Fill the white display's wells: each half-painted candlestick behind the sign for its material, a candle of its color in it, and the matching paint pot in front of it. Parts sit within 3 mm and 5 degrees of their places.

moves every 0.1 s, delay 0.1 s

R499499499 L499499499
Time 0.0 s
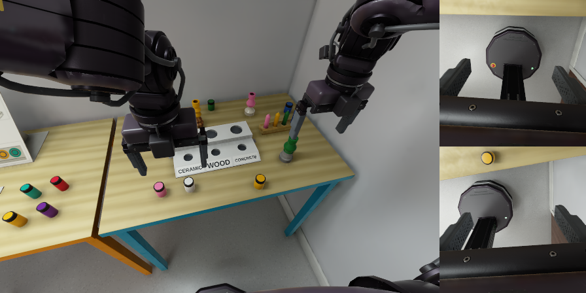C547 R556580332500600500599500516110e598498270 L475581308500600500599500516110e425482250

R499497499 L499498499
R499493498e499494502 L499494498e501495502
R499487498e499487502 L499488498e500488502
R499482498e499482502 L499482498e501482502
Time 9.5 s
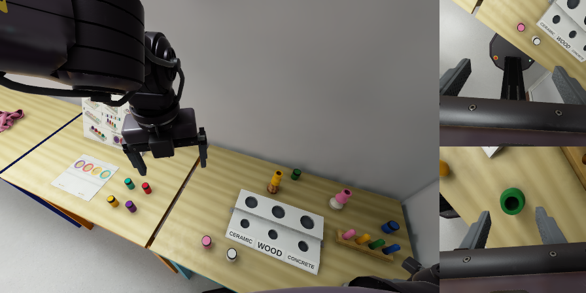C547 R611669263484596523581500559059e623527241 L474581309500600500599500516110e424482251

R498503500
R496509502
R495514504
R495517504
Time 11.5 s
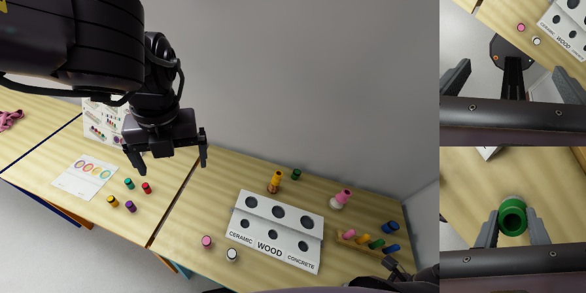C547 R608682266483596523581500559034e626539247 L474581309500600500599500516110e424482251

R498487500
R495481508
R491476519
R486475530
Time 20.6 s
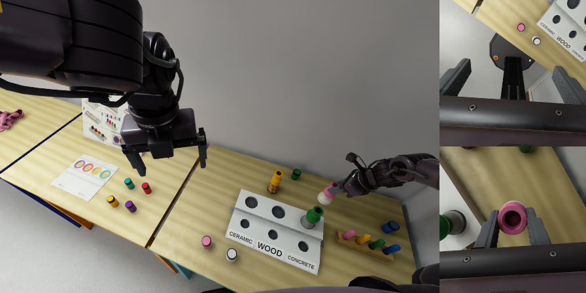C547 R607669346474592531576500565034e624560264 L474581309500600500599500516110e424482250

R449491499
R449491498
R449492497
R448494497e495508513
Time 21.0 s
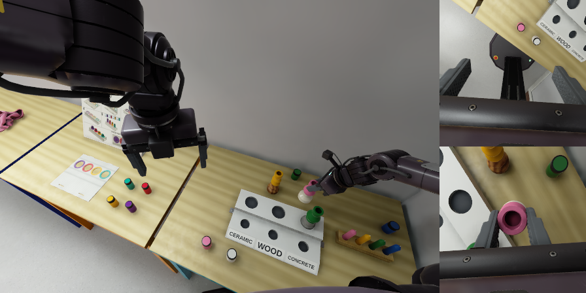C547 R585666346474591531576500565034e623560264 L474581308500600500599500516110e424482250

R448495497
R448495498
R448497496
R448497497
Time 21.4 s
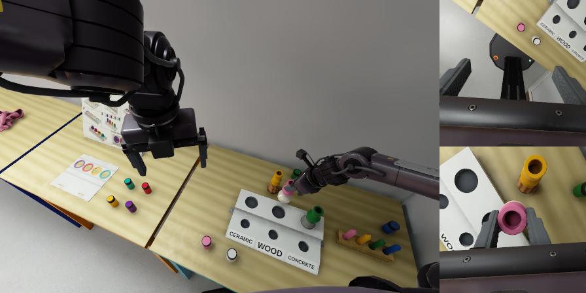C547 R563664345473591531576500566034e621564269 L474581308500600500599500516110e424482250

R449499496
R451501496
R455502496
R465504496
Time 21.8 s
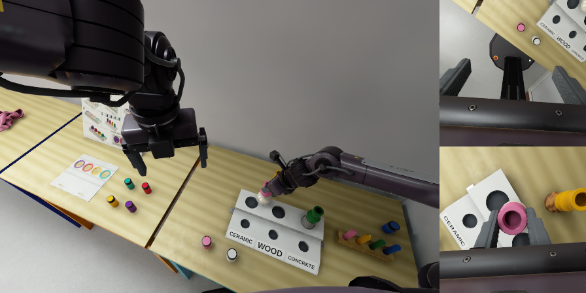C547 R541665344473591531575500566034e615572278 L475581308500600500599500516110e425482250

R475505497
R486506497
R494504498
hold
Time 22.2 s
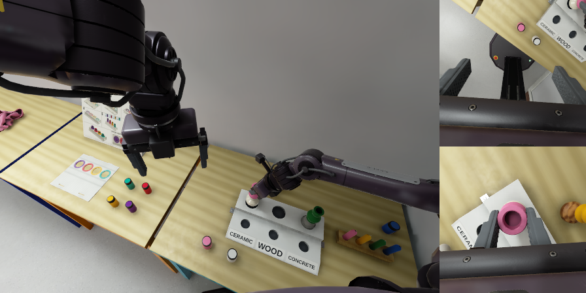C548 R532668344473591531575500566034e611578282 L475581308500600500599500516110e425482250

R499499499
R499499499
hold
R499499498
R499502498
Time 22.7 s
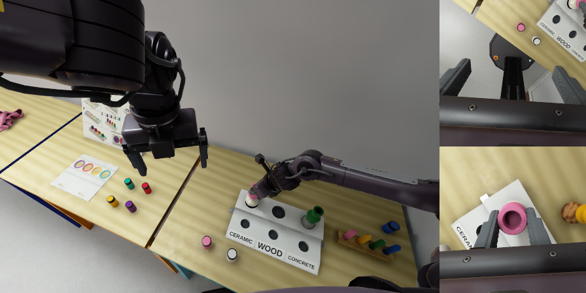C547 R532668344473591531575500566034e610579283 L475581308500600500599500516110e425482250

R500506498e497500504
R500509498
R500510498
R499509498
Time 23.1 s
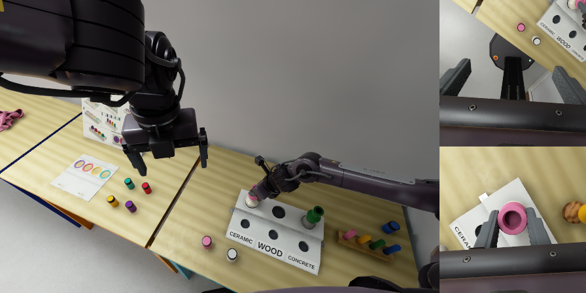C547 R532671344473591531575500566034e610579283 L475581308500600500599500516110e425482250

R499507499
hold
hold
hold
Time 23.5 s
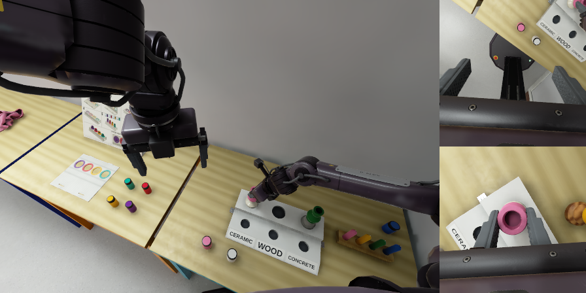C547 R532674344473591531575500566034e609580283 L475581308500600500599500516110e425482250

R500501498499500499525
hold
hold
R500501498500500500500
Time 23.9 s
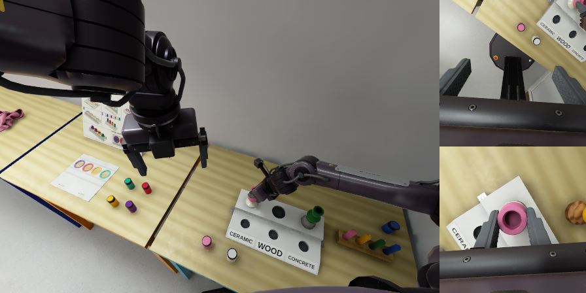C547 R532674344473591531575500566034e609580284 L475581308500600500599500516110e425482250

hold
hold
hold
hold
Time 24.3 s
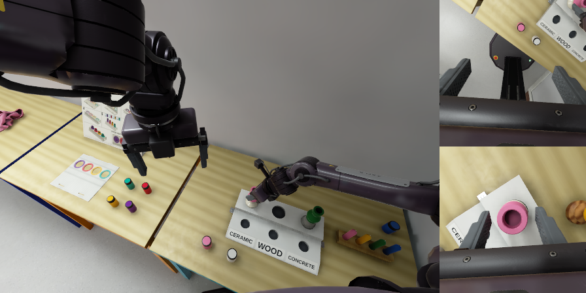C547 R532675343473591531575500566059e609580283 L475581308500600500599500516110e425482250

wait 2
R500494498
R502487498
R506480498
R511476499500501500500
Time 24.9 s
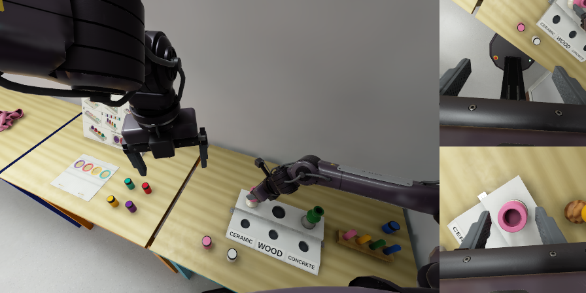C547 R533672343473591531575500566059e610579283 L475581308500600500599500516110e425482250

R522478506500503500500
R533484514500505500500
R539492520500505500500
R540498524500505500500
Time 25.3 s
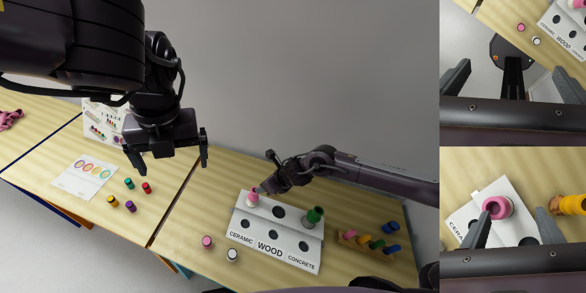C547 R542664346474591532578500562059e615573279 L475581308500600500599500516110e425482250

R537503525
R533504523501502499500
R524505518501502499500
R516504513
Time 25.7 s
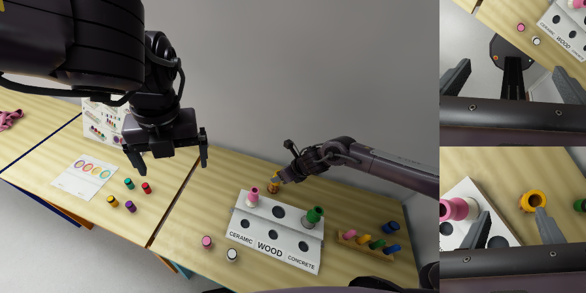C547 R559664357476591533581500558059e616571278 L475581308500600500599500516110e424482250

R509503508
R504502504
hold
R500500499
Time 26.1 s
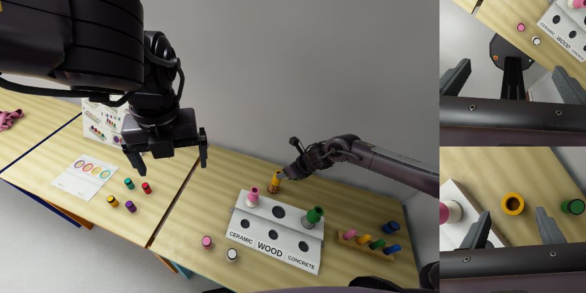C547 R564666361477591534582500557059e615572279 L475581308500600500599500516110e424482250

hold
hold
R498503500
R496508502500501501500
R495513503
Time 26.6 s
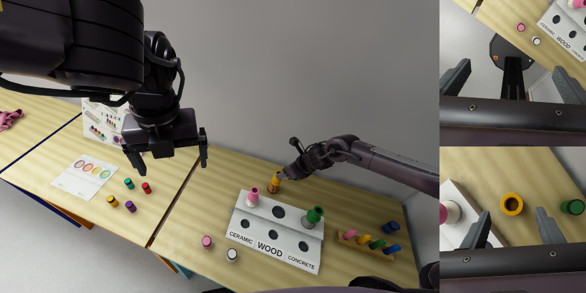C547 R564667362477591534582499557059e615572279 L475581308500600500599500516110e425482250

R496516504e490508511
R495516505
R495513505500500499488
R496511503
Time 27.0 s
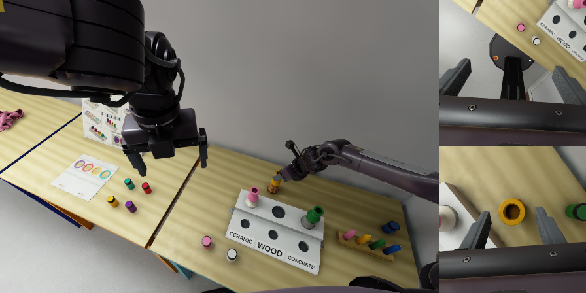C547 R562674364476591534582500557059e611576282 L475581308500600500599500516110e425482250

R497507502
hold
R499500498
R500499498500500500460
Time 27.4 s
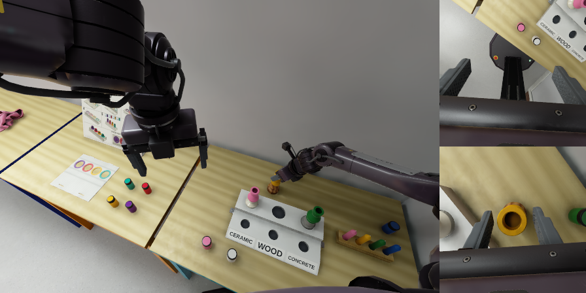C548 R561678366477591534582500557047e609578284 L475581308500600500599500516110e425482250

R499499499500500500460
R499499499500500500466
hold
hold
hold
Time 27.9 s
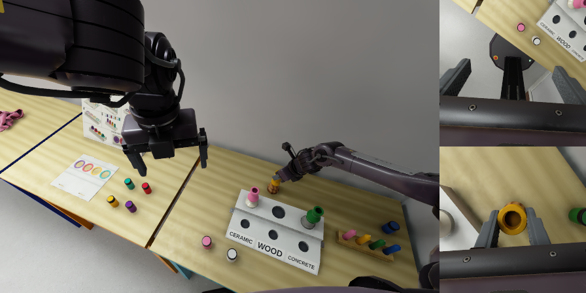C547 R561678366477591533582500557033e609578284 L475581308500600500599500516110e425482250

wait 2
R499492499
R499483497
R499471490
R499463479
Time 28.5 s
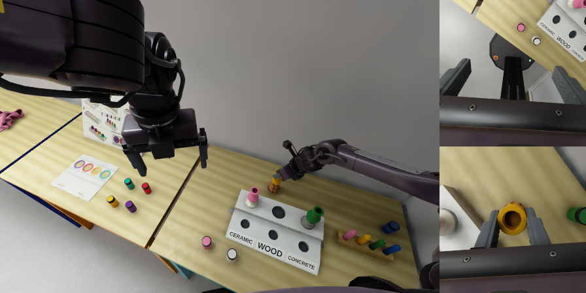C548 R561674365477591533582500557033e610577283 L475581308500600500599500516110e425482250

R498464465
R498472454
R496482449
R495491451500499500500
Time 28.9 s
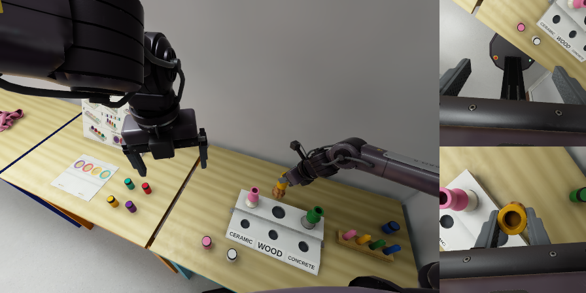C547 R561660349477591534582500557033e619567273 L475581308500600500599500516110e424482250

R495501460
R496507472
R498509485
R499507493
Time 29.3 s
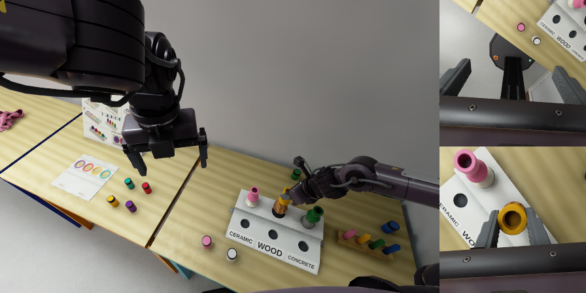C547 R559661334477591533582500557033e623561266 L475581309500600500599500516110e425482251

R499504497
hold
hold
hold
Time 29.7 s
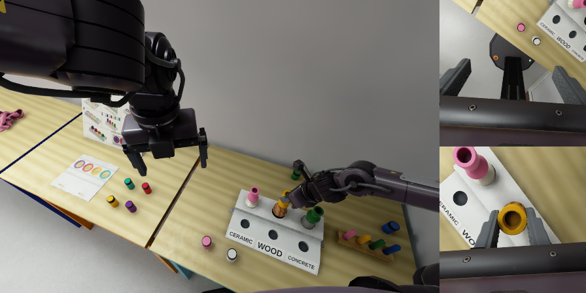C547 R559663333477591533582500557033e623561265 L475581308500600500599500516110e425482250

R499502499
R499506499
R499510499
R499510499
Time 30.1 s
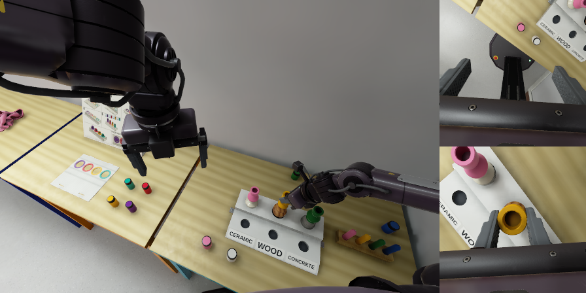C547 R559665333477591533582500557033e623562266 L475581309500600500599500516110e425482251

R499509499
R499507498
R499504498
hold
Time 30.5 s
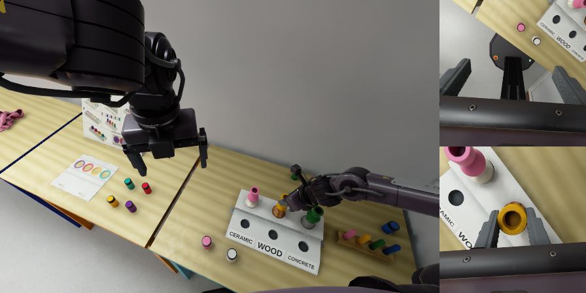C547 R559669333477591533582500557033e622564266 L475581308500600500599500516110e425482250

hold
R500500499500500500500
hold
R500500499500500500526
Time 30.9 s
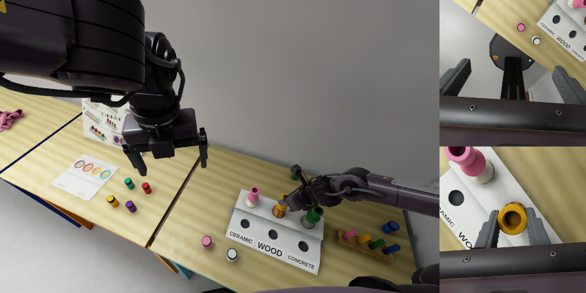C547 R559669333476591534582500557033e622564267 L475581309500600500599500516110e425482251

hold
hold
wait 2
R499500499
hold
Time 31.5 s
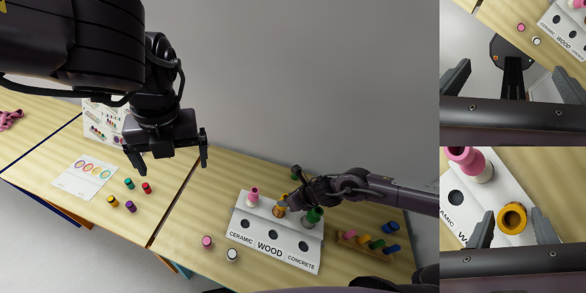C547 R559669333476591533582500557056e622564267 L475581309500600500599500516110e425482251

hold
hold
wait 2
R500493498
R502486496
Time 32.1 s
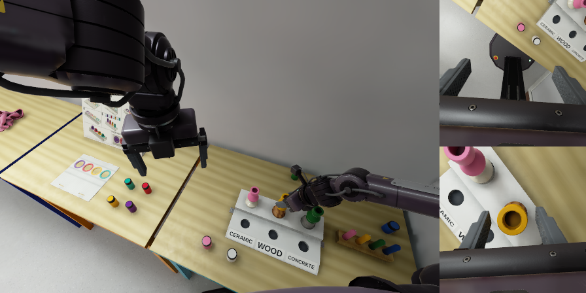C547 R559669333476591533582500557059e622564267 L475581309500600500599500516110e425482251

R507479492
R514475487500499500478
R525478482500498500500
R536486478499498499500
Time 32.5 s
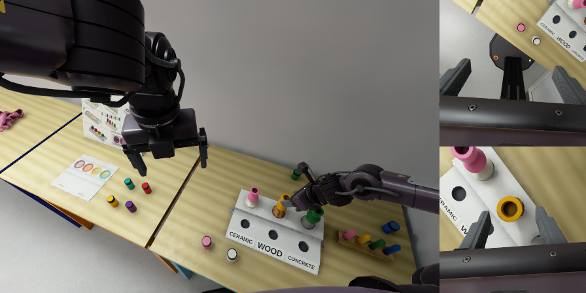C547 R562661330476591533582500558059e625557261 L475581308500600500599500516110e425482250

R543494477499497499500
R545500478499497499500e502476476
R546504478499497499500
R546506480500497499500
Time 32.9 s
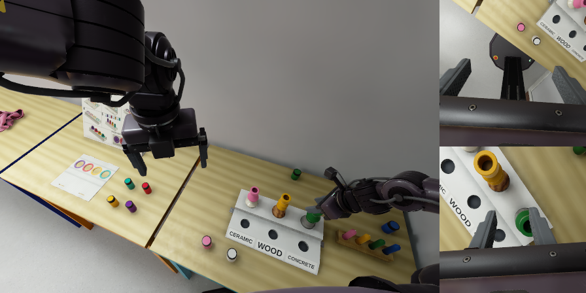C547 R580658321476592531579500561037e626544251 L475581309500600500599500516110e425482251

R546509480499496499500
R545511480499496499500
R545512481499497499500
R545512482500497500500
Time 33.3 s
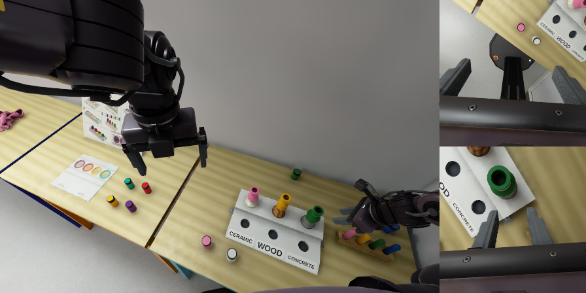C547 R601662312476593529576500565037e625537246 L474581309500600500599500516110e424482251

R546514483500496500500
R545516483499496499500
R541516485499497499500
R536516488500498499500
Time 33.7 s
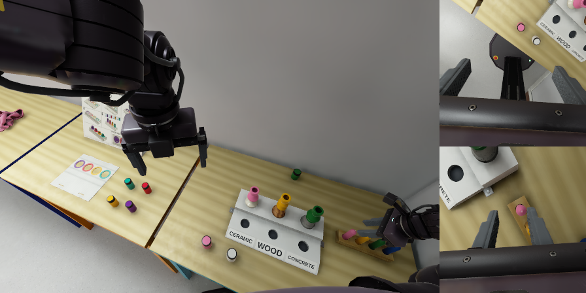C547 R621669305474593526572500569037e625538247 L474581309500600500599500516110e424482251

R528514490
R519511493
R510508496500499500500
R504505497
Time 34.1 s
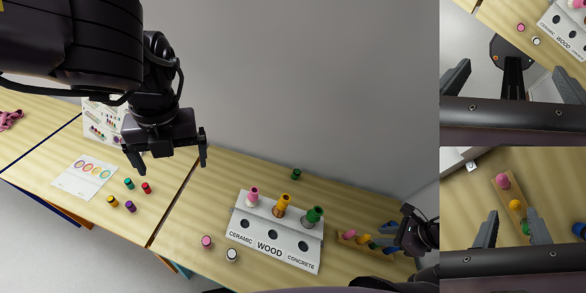C547 R633675301474593526571500571037e626543251 L474581309500600500599500516110e424482251

R501502499
hold
hold
R499499499
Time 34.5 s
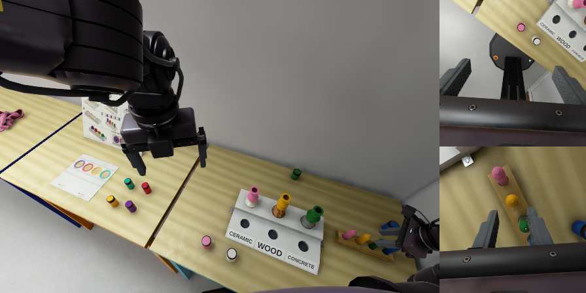C547 R635677301474593525570500571037e626545252 L474581309500600500599500516110e424482251

R499500499
R497505500501501499500
R495511502
R493517504
R494521505
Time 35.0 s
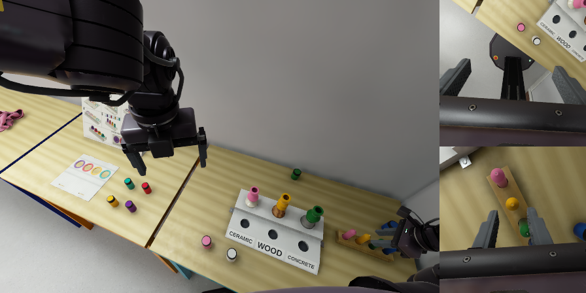C547 R634680302475593526571499571037e626547253 L474581309500600500599500516110e424482251

R493522505
R493520504500500500494
R494515503
R496510502
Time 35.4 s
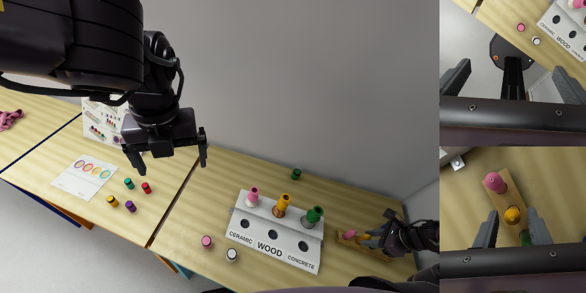C547 R631690304474593526571500571037e625555257 L474581309500600500599500516110e424482250

hold
R499500499
R499499499500500500481
hold
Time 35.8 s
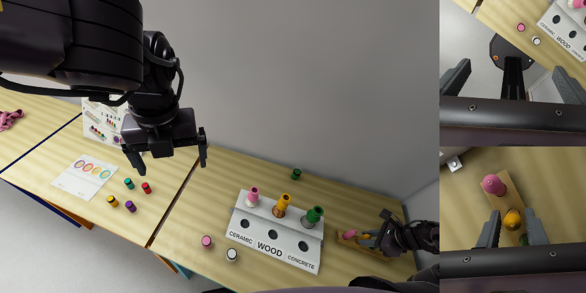C547 R631692305475593526571499571025e625558258 L474581309500600500599500516110e424482251

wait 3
R499499499500500500490
hold
hold
R499493499
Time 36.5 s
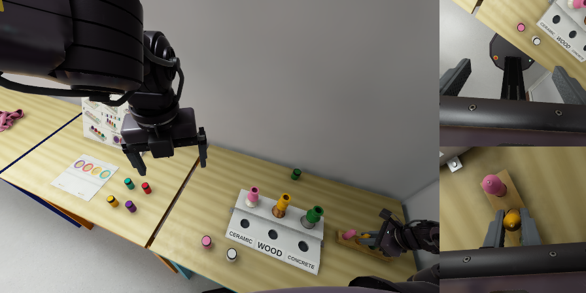C547 R631692305474593526571500571019e625558258 L474581309500600500599500516110e424482251

R499484499
R500471499
R499460499
R497453500
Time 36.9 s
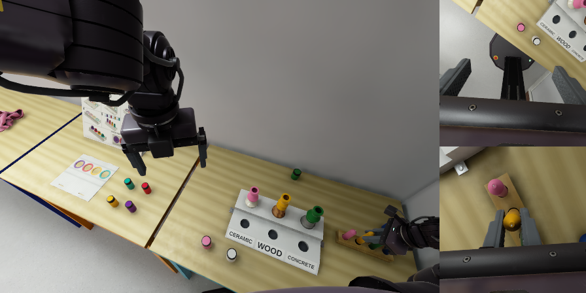C547 R631683305475593526571500571019e626552255 L474581309500600500599500516110e424482250

R493453502
R484456509
R474460517e498483485
R466467521500499500500
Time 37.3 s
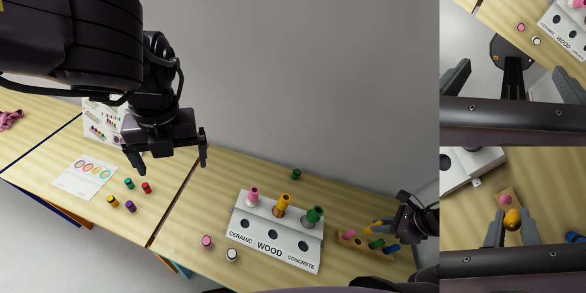C547 R626664308475593526571499571019e625538248 L474581309500600500599500516110e424482251

R462472523
R459476523
R457479522
R455482520500499500500
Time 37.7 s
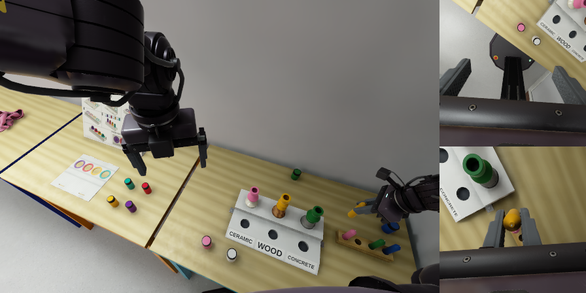C547 R610652319475593526570499571019e625535244 L474581309500600500599500516110e424482251

R453484519
R452486517500499501500
R451488515500499501500
R449490512500498500500
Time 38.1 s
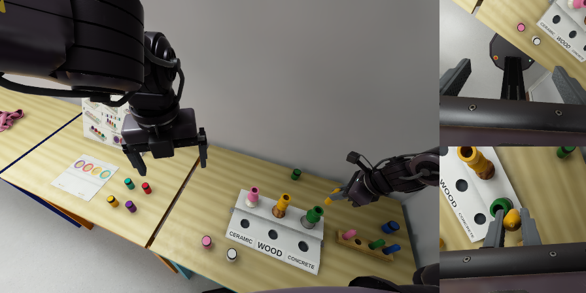C547 R590646327474593525569500572019e626539248 L474581309500600500599500516110e424482251

R449492510
R451495508
R454498506
R463501503500499501500
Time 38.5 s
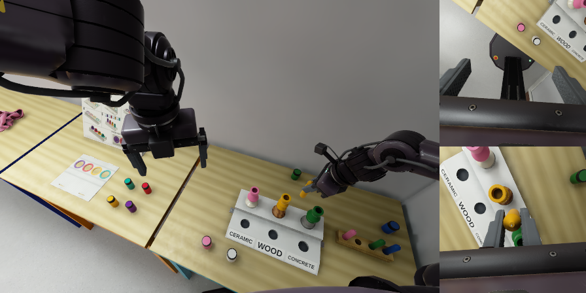C547 R568643332474593525568500573019e626549256 L474581309500600500599500516110e425482251

R474503502
R485505500
R493505499
hold
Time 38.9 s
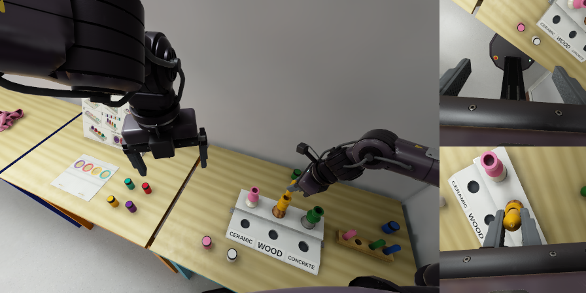C547 R559645333473593524567500574019e624556263 L475581308500600500599500516110e425482250

R499500498
hold
hold
R499503498
R499507498
